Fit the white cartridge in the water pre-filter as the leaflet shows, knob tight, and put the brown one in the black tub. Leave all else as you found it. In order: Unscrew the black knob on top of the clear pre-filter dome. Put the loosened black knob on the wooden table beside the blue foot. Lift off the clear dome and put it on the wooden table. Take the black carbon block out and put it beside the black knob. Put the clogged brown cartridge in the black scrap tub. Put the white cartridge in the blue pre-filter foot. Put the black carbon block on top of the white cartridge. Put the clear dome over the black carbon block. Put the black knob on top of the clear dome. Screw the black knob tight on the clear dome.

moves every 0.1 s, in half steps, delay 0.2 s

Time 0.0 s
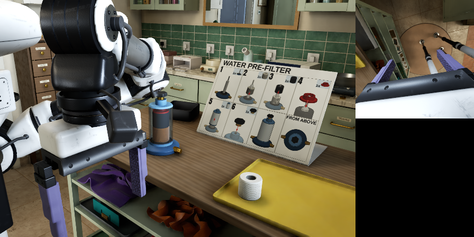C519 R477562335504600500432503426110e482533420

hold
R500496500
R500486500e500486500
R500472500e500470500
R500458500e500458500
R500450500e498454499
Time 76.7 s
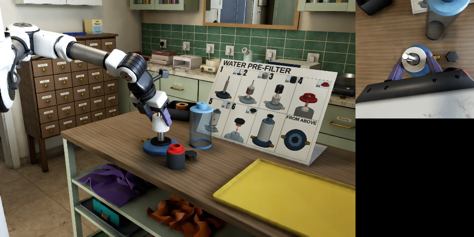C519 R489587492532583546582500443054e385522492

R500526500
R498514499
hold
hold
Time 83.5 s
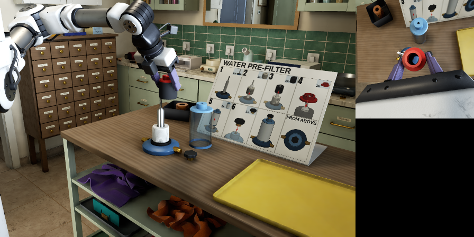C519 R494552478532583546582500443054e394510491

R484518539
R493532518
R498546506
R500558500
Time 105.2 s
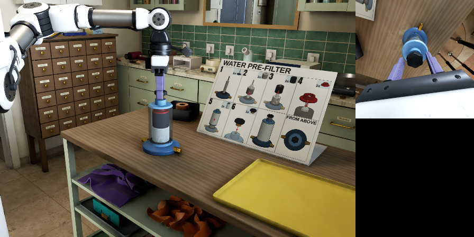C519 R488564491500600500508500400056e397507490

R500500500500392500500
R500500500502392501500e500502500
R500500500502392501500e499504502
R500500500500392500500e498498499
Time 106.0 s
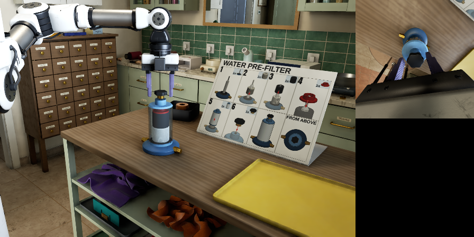C519 R488563491500600500599500511056e397507490

R500500500500398500460
R500500500502436501460
R500500500500476500460
R500500500
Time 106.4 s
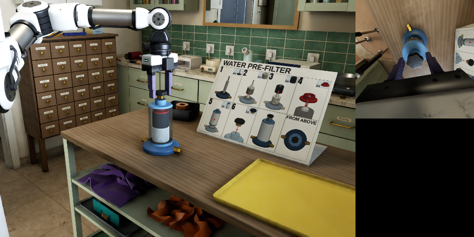C519 R488563491500600500565500576056e397506490

hold
R500500500500500500460
hold
hold
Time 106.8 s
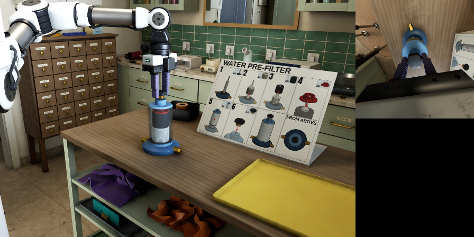C519 R488563491500600500562500579037e397505489

hold
R500500500500544500500
R500502500500590500500e501532511
R500502500500608500500
R498502499500608500500
R498502499500608500500
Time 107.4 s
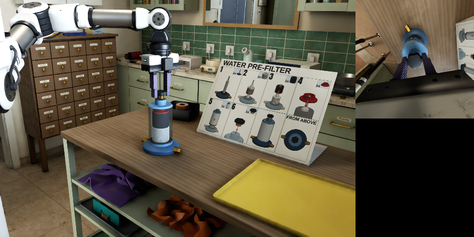C519 R488563491500600500583500555037e397508490

R498502499500608500500
R498502499500610500500
R498502499500610500500
R497502497500608500500e502530507
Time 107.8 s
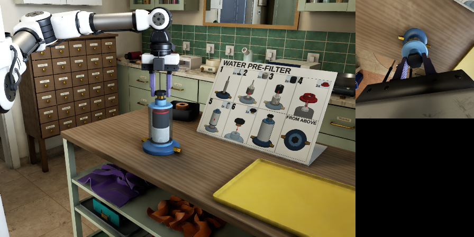C519 R488563491500600500598500479037e398514492

R496502499500608500500
R496502499499610502500
R496502499499610502500e499506502
R496502499500608500500e496494499
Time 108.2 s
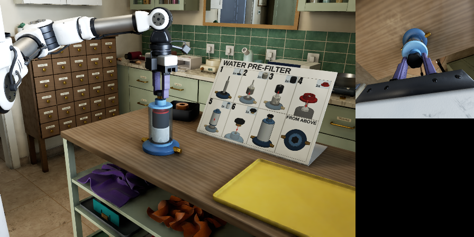C519 R488563491500600500552500415037e398520493

R494502501500608500500
R496502502499608502500
R496502502500608503500e498496499
R496502502500608500500e495484496
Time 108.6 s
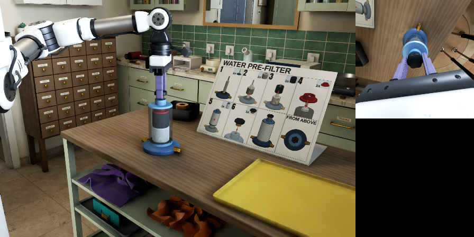C519 R488563491501600500474500403037e398520494

R496502502500608500500
R496502502502608501500
R497502503502608501500e500500500
R497502503500608500500e497488497
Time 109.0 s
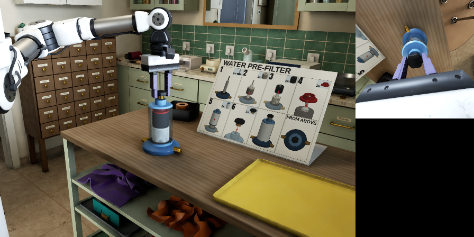C519 R488564491501600500413500451037e398520494

R497502503500608500500
R497502503500610500500
R497502503500610500500e500512503
R499502504500608500500e497488497
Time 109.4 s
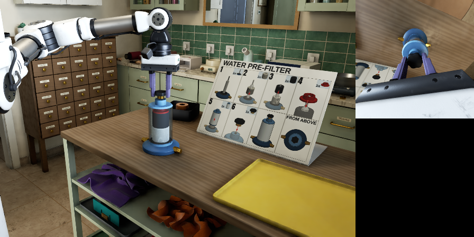C519 R488564491500600500404500529037e399520494

R499502504500600500519
R500502503500564500500
R500502503500524500500
hold
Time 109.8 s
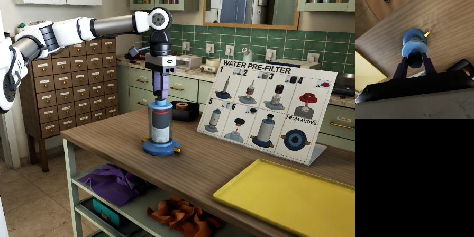C519 R488564491500600500453500588037e399520494

hold
hold
hold
hold
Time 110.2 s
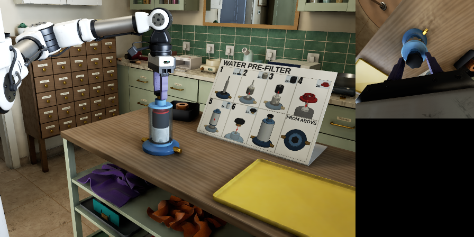C519 R488564491500600500463500593056e399521494

hold
R500500500500456500500
R500500500500412500500
R500500500500394500500
R500500500500392500500
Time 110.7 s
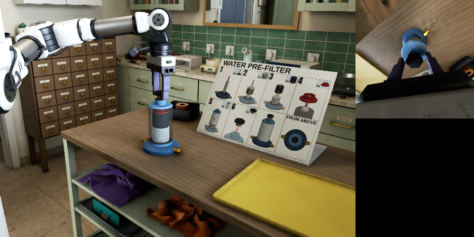C519 R488564491500600500444500583056e399520494

R500500500500390500500
R500500500500392500500
R498500499500392500500
R500500500500392500500e498466490
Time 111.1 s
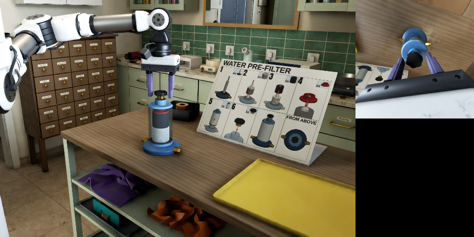C519 R488564491500600500401500517056e398516493

R500500500500392500500
R500498500500392500500
R500500500500392500500e501496498
R500500500500392500500e500502500
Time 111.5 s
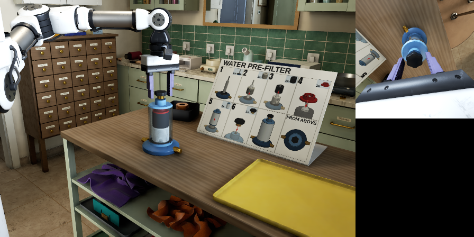C519 R488564491500600500420500441056e397509491

R500500500500392500500e500498500
R500498500500392500500e502502501
R500500500500392500500e500500500
R500500500500392500500e499506502
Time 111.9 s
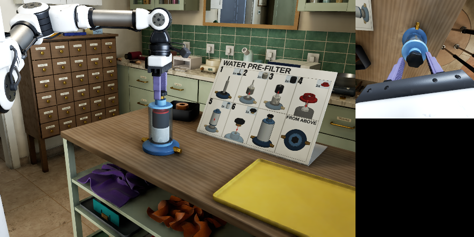C519 R488564491500600500487500401056e397507490

R500498500502390501500e502504501
R500500500502390501500
R500500500500392500500e500492497
R500500500500392500500e499504502
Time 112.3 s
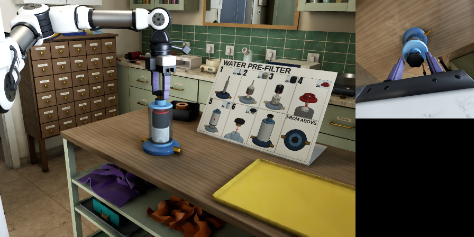C519 R488564491500600500563500422056e397508490

R500500500500392500500
R500500500500392500500e499504502
R500500500500392500500e499504502
R500500500500392500500e500500500
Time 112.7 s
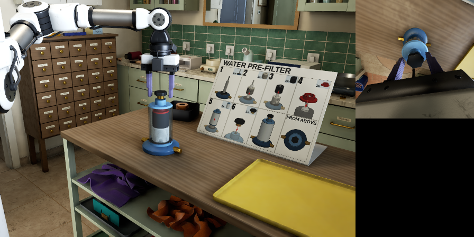C519 R488563491500600500600500491056e397507490

R500498500502392501500e502504501
R500500500500398500460
R500502500500436500460
R500500500500476500460
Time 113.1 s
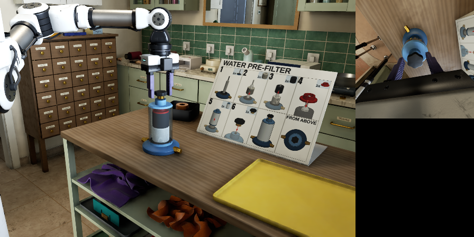C519 R488563491500600500576500565056e397508490

hold
R500500500500500500460
R500500500500500500490
R500500500500500500490
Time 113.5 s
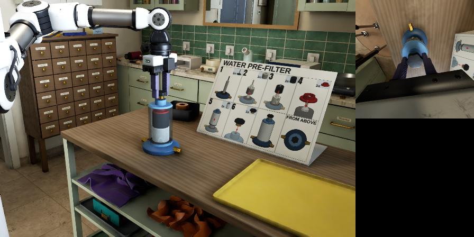C519 R488564491500600500561500579037e397506490

R500500500500500500490
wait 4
R500500500500546500500
R500502500500590500500
R500502500500608500500e500538513
R498502499500608500500
R498502499500608500500
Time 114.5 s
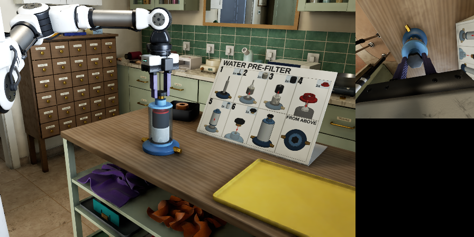C519 R488564491500600500583500555037e397509490

R498502499500608500500
R498502499500608500500
R498502499500608500500
R497502500500610500500
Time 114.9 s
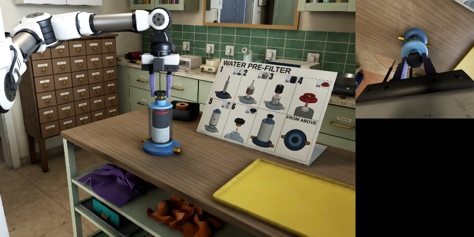C519 R488564491500600500598500478037e398515492

R497502500500610500500
R497502500499608502500
R497502500499608502500e499508502
R497502500500608500500e496496499
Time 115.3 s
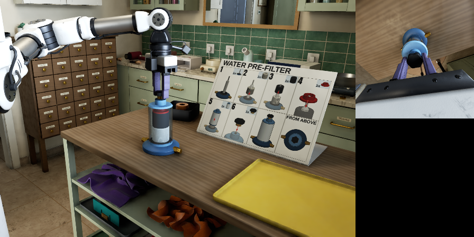C519 R488564491500600500552500414037e398519493

R496502502500608500500
R496502502500608500500
R496502502500608500500e500500500
R496502502499608502500e497486497
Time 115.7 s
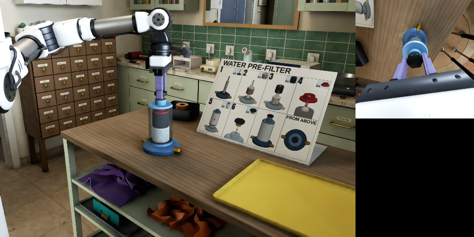C519 R488564491500600500474500403037e399520494

R496502502500608500500
R496502502500608500500
R497502503502608501500e500500500
R497502503502608501500e497488497
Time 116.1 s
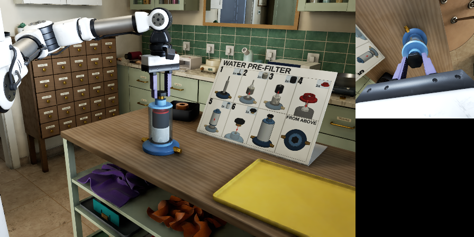C519 R488564491501600500413500451037e398520494

R497502503500608500500
R497502503500608500500
R497502503500608500500e502508501
R497502503500608500500e497486497
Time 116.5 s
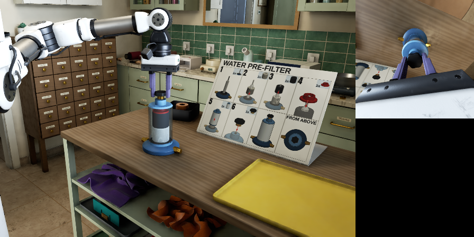C519 R488564491500600500404500529037e399521494

R499502502500602500519
R499502502500564500500
R499502502500524500500
hold
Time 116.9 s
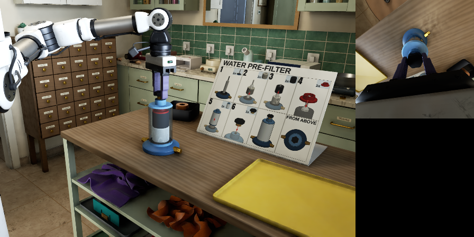C519 R488564491500600500453500588037e399521494

hold
hold
hold
hold
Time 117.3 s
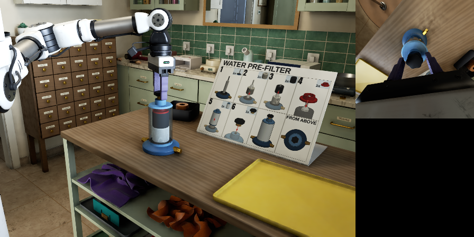C519 R488564491500600500463500593056e399521494

hold
R500500500500456500500
R500500500500412500500
R500500500500394500500
R502500501500392500500
R500500500500390500500
